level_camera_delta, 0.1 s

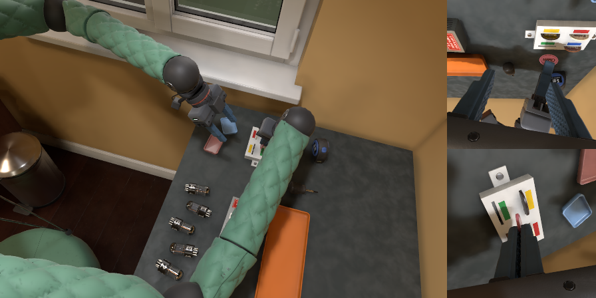R 184 822 573, -21 91 36, -91 -32 26, 2. L 57 729 550, 59 79 -16, 42 -13 90, 60. Camera 906, 5 83 55, 100 -6 0

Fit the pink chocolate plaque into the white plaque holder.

R506511502493499481501 L500500500500500500500
